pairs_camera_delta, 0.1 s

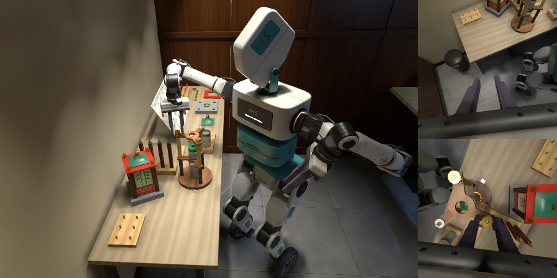R -152 -38 1420, 3 84 54, -97 14 -18, 36. L 266 156 991, -45 64 63, 32 -54 78, 36. Base. Camera 1060, -3 -83 -56

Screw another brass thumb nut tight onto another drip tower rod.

R: position x=+1 y=+0 z=+0 rotation rx=-0.8 ry=-22.8 rz=-15.4 | L: position x=+0 y=+0 z=+0 | base forward=+0 left=+0 turn_left=+0.0
